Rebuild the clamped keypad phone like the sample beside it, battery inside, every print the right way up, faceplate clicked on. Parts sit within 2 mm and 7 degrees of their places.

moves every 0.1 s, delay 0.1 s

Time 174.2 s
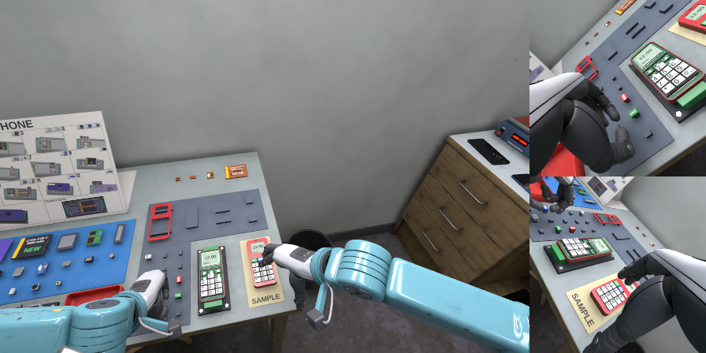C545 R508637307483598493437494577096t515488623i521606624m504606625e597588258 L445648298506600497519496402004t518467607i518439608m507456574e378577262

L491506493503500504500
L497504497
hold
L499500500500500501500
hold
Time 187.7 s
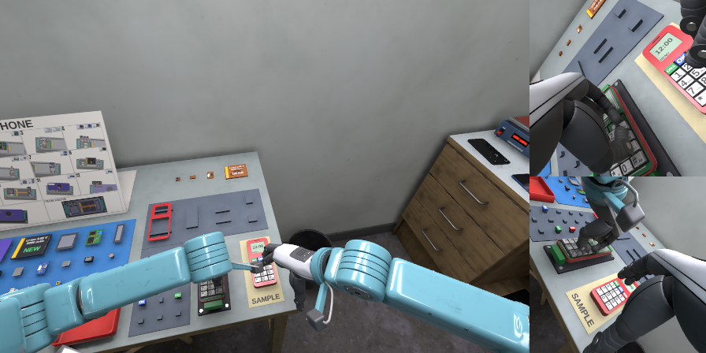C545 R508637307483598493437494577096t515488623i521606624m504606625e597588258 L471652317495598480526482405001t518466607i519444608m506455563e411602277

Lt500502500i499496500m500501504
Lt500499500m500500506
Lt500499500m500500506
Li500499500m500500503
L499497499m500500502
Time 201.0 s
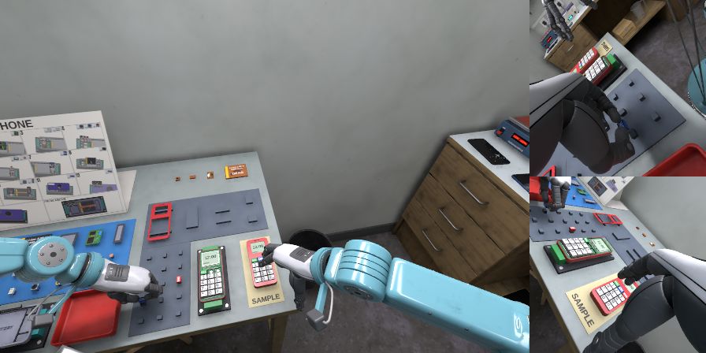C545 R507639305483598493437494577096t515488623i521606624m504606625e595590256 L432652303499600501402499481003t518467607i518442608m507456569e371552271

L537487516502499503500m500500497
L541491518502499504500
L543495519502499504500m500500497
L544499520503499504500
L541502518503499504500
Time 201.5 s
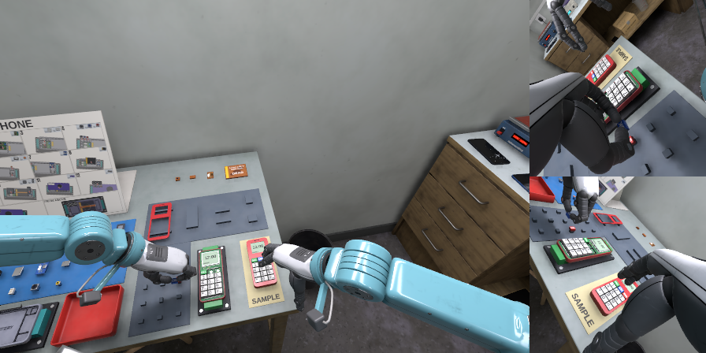C545 R507639305483598493437494577096t515488623i521606624m504606625e595590256 L450647311493600504402494480003t518467607i518442609m507456565e375560278

L534506514502498504500m500499498
L525507511502499503500e520519515
L514507506502499503500e513511510
L506505502502500502500
L502503500
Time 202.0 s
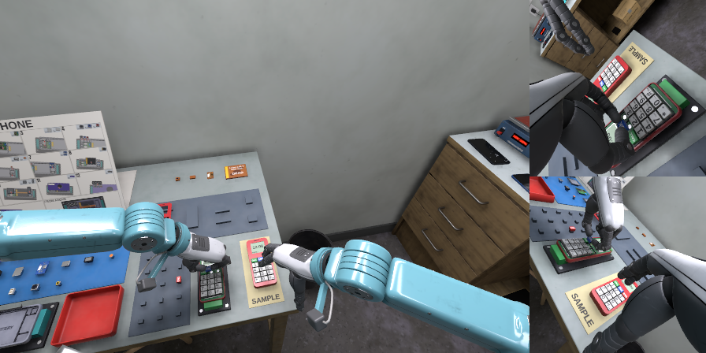C545 R508637307483598493437494577096t515488623i521606624m504606625e597588258 L467648320486599508403489478003t518467607i518442609m507455563e387571289

hold
hold
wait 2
L500503500500501500500
L500506500
L500506500500501500500
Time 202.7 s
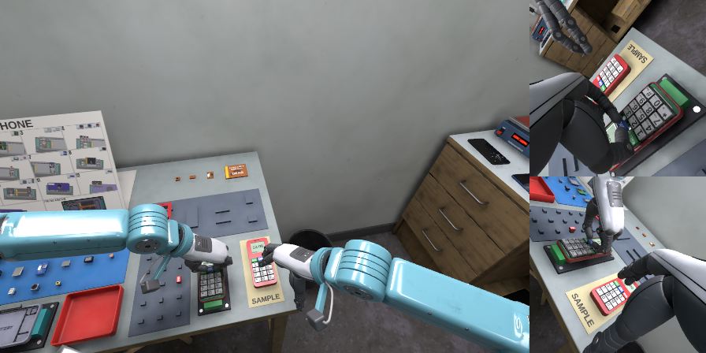C545 R507639305483598493437494577096t515488623i521606624m504606625e595590256 L466651318486599509403488478003t518467607i518442609m507455563e387573287

L500503500
L500501499
L501501499
hold
hold
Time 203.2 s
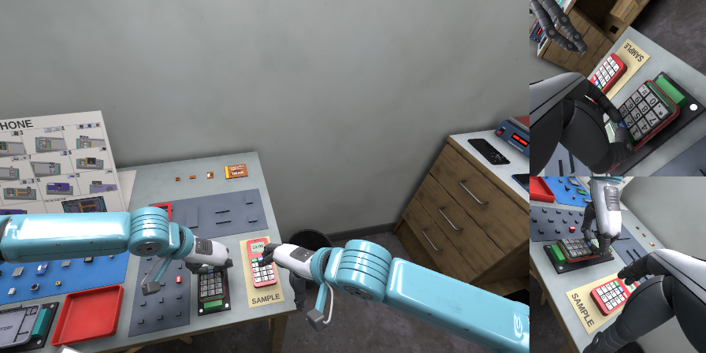C545 R507639305483598493437494577096t515488623i521606624m504606625e595590256 L466653318486599509403488479003t518467607i518442609m507455563e387574287

hold
Lt500495497i501505497
Lt500498499i500502499
Lt500501500i500499500
hold
Lt500502500i500498500
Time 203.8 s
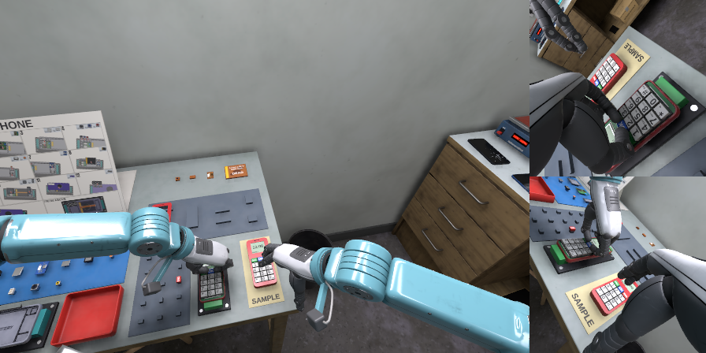C545 R507639305483598493437494577096t515488623i521606624m504606625e595590256 L466653318486599509403488479003t518467607i518442609m507455563e387574287

Lt500502500i499495500m500501504
Lt500501500m500501506
Li500498500m500500506
Lt500499500m500500506
L499498500i500500499m500500506
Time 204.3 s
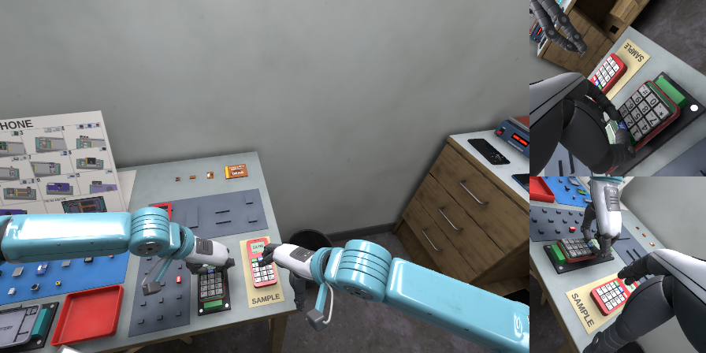C545 R507639305483598493437494577096t515488623i521606624m504606625e595590256 L466653318486599509403488479007t518469607i518437609m507456568e387574287

L498495500i500500499
L497492500499496500500
L495492499499490499500
L493494498499486499500
L493495498500483498500
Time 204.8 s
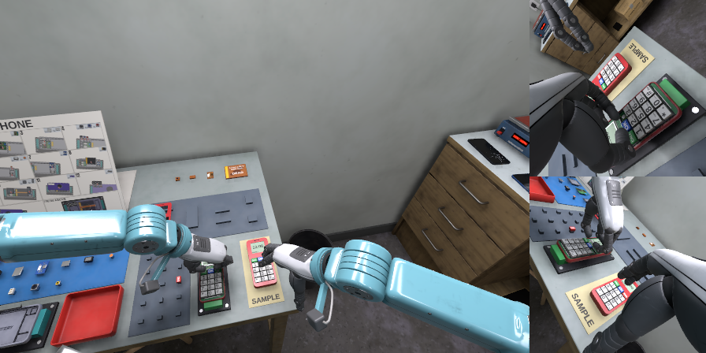C545 R507639305483598493437494577096t515488623i521606624m504606625e595590256 L465650318486599507404488473006t518468607i518437608m507456574e386573286

L492497499500481498500
L491498499499481498500
L491498499499482498500
L490498498500482498500
L491499498500481498500
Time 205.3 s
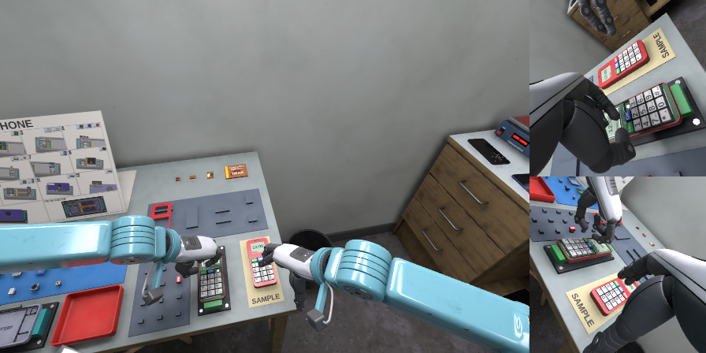C545 R507639305483598493437494577096t515488623i521606624m504606625e595590256 L460648317488599502418491444006t518468607i518437608m507456574e382573281

L491499498500481498500
L491500498501482498500
L490500498501482498500
L490501498500481498500
L490501499501481498500
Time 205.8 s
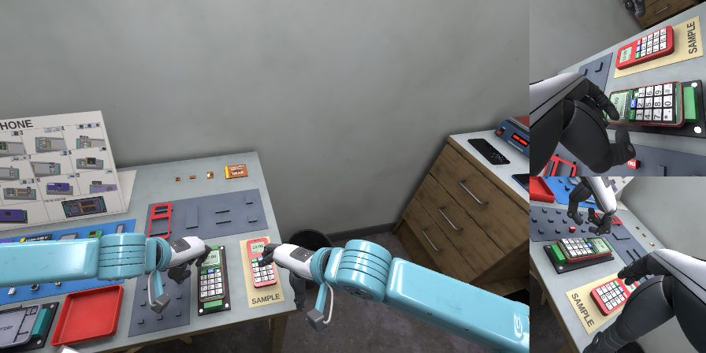C545 R507639305483598493437494577096t515488623i521606624m504606625e595590256 L456648315492600499441494420006t518468607i518437608m507456574e379573276

L491501498501481498500
L491501498501482498500
L491502498501482498500
L491502497501482499500
L491502497501481499500
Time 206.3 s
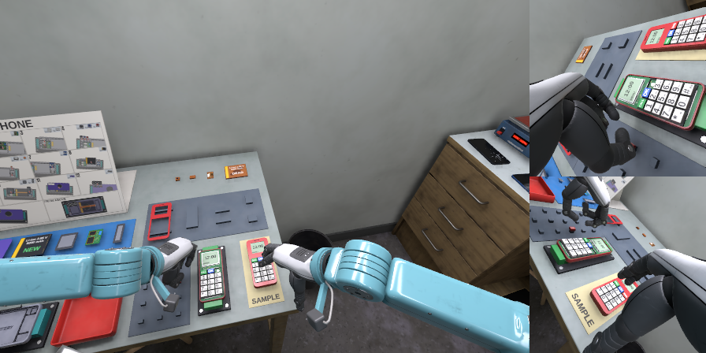C545 R507639305483598493437494577096t515488623i521606624m504606625e595590256 L451649315496600498471497404006t518468607i518437608m507456574e379575272

L491503498501481499500e503507497
L491504498502482499500
L492504498502482499500
L493505498501483499500
L494506498501486499500
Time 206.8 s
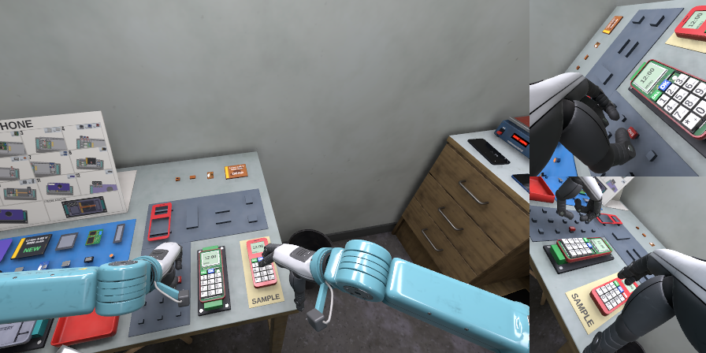C545 R508637307483598493437494577096t515488623i521606624m504606625e597588258 L447649315499600500508500400006t518468607i518437608m507456574e382580271

L497504499501491500500
L499501500
hold
L500500500500500500500
hold
L500502500t500502500i500499500
